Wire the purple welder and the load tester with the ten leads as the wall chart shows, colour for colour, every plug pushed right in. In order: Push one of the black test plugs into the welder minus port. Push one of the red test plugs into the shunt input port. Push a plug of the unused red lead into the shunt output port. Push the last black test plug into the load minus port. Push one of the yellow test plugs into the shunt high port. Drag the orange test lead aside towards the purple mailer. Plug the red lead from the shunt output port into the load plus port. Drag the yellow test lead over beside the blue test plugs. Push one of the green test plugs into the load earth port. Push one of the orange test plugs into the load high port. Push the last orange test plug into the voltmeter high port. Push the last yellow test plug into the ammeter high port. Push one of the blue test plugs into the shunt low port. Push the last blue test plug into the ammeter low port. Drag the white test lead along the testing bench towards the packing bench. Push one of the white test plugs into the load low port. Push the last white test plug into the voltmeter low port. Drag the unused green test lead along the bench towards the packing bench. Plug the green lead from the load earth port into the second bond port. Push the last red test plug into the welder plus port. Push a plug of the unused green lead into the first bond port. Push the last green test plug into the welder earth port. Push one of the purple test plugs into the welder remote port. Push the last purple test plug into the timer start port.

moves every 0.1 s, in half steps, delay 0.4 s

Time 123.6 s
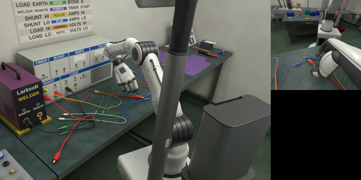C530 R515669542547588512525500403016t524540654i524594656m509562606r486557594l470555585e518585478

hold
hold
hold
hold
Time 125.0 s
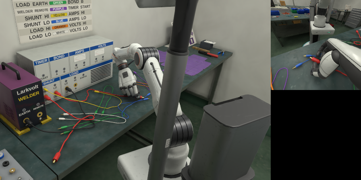C530 R520679544548588501503499400016t524540654i524594656m509562606r486557594l470555585e521593486

hold
hold
Ri500500501
Rt500505501i500496501
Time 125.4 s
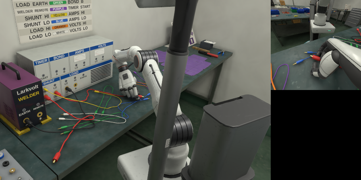C530 R521683547548588501503499400016t524540654i524594656m509562606r486557594l470555585e521597488

Rt500505500
Ri500495500
Rt500502500i501495500
Rt500502500i501495500
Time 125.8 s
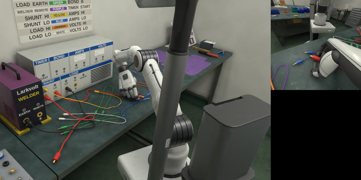C530 R520683546548588501503500400016t524540654i524593656m509562606r486557594l470555585e521596488

Ri501495500
Rt500503500i500499500
Rt500503500
Rt500502499i500496498m500500499r500500499
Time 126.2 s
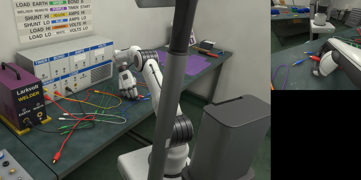C530 R520683546548588501503499400009t524545654i525589657m509562606r486557594l470555585e521596488

Rt501512494i502486493m500500496r500501496l501501497
Rt502520489i504478488m500499495r500500496l501501496
Rt502519491i504481490m500500495r500500496
Rt502514494i503486493m500500495r500500496l501501496
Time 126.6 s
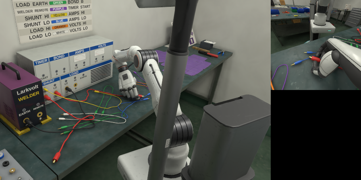C530 R520683546548588501503500400006t525547655i525586657m509562606r486557594l470555585e521596488

Rt502509497i502490496m500500496r500500496
Ri501489496m500500496r500500496l501501497
Rt501510496i501489495m500500496r500501496l500501497
hold
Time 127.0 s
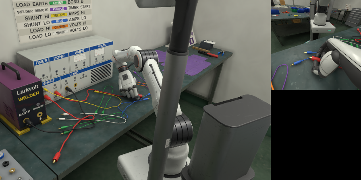C530 R520683546548588501503500400002t524549653i526583655m509562601r486557590l470556581e521596488

R502490502500494500500t501511496i501488495m500500496r499501496l500501497
R504474507502482502500t501512495i502487494m500500496r499501496l500501497
R504460520505466503500t501511496i502488495m500501496l500501497
R502452530505452505500t502512495i503487494r500502498l500501498
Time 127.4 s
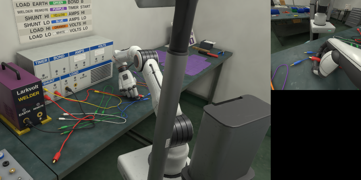C530 R520683546548588501503500400003t524548654i526583656m509562595r486557585l470557577e521596488

R498452537505442505500m500502498
R491452545505436505500r500502499
R485454546505436505500t502515493i502485492
R478452548506434507500t503518492i502482490
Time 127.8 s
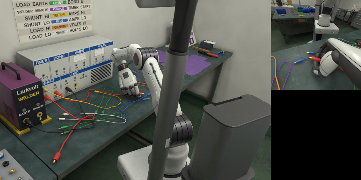C530 R521679549546588509517501401003t524548654i525583657m509562591r486559581l469559573e520592485

R472450549504434507500t503520491i503480489
R465450546504436507500t504522489i505478487
R458450544504436507500t504525488i505476486
R453452537502436508500
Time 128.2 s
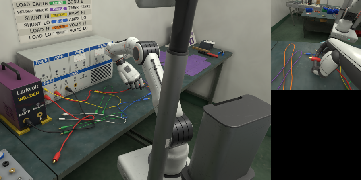C530 R518669559532590530559506419004t524548654i527583657m509564589r486560580l469559572e519582476

R445454530502436508500i505477486
R440456523502436508500
R434458516502434508500
R432464506500438508500
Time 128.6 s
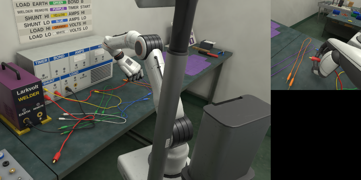C530 R510659570509590542589512457003t524549654i526582656m509564589r486561580l469559572e521573467

R428468497500438510500
R422472488500436510500
R419480476500438510500
R417486467501440512500
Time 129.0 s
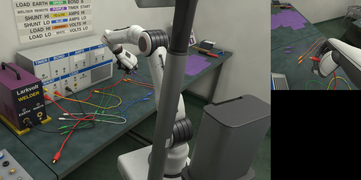C530 R495650576484590540599516503003t524549654i526582656m509564589r486561580l469559572e524566459

R416496453499444513500
R417508438498448511500
R419524427498454509500
R429536419496464509500
